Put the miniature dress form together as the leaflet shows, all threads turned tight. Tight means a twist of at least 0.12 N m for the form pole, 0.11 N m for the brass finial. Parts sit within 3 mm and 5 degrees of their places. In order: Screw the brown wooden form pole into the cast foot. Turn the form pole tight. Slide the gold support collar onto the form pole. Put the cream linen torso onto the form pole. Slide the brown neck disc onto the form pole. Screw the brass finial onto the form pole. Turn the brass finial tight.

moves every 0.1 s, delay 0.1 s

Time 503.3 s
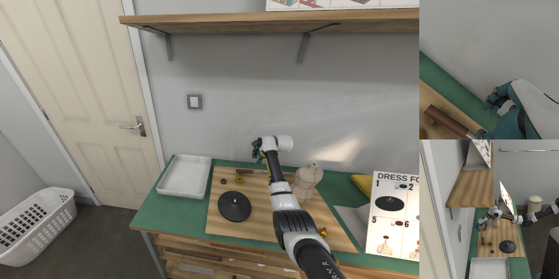C531 R564624403489599507499493600032t515523624i524571625m506570625r490540566l478539559e557604301

R496507498496502501500t500497500i500502500m500503500
R496510498497502501500t500496500i500504500m500504500
R496511499
R497513498499501500500m500502500
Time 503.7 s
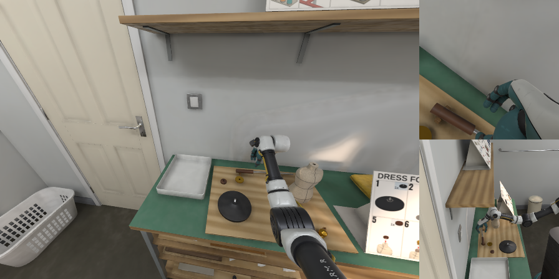C531 R562628403486599502503499600042t515518624i524575625m506575625r490540566l478539559e555603302

R497511498
R498506498
hold
hold
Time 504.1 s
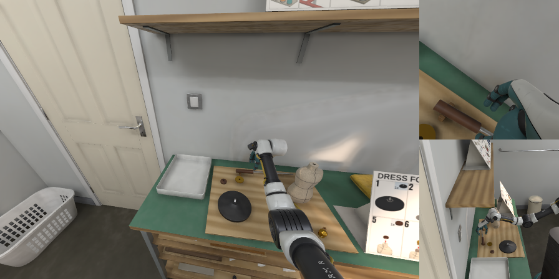C531 R561633403486599501504500600045t515517624i524577625m506577625r490540566l478539559e554604301

R499501499
R498506499500499500500
R496513499
R495519499
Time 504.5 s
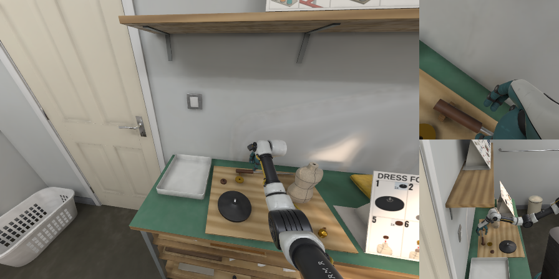C531 R561634403486599501504500600045t515517624i524577625m506577625r490540566l478539559e554604301

R495520499500499500500
R496517499t500506500i500495500m500495500
R497512499
R498508498i500495500m500495500
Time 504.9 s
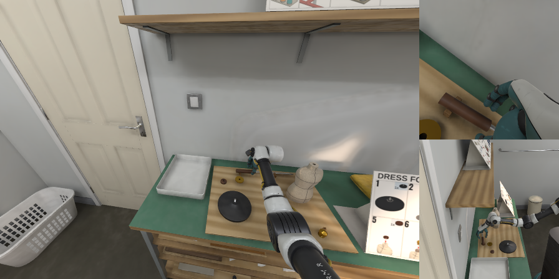C531 R560642403486599500502500600044t515518624i524576625m506576625r490540566l478539559e553606300

R498503498t501504500
Rt501511498i499494499m500495499r500500498l501501498
R499498499t500503499i500497499m500498499r500500499l501500500
Rt500503500i500495500m500495500r500500501
